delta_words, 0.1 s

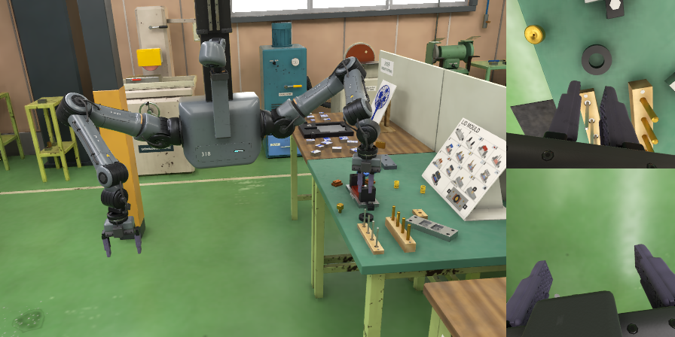R -491 792 1296, 0 100 0, -99 0 -15, 94. L 371 628 1383, 0 100 1, 95 0 -31, 24. Base. Camera 1574, -2 36 93, 100 4 0

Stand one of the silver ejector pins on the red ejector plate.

R right 0 tipaway 0 L left 9 down 3 near 45 cw 5 B500500500
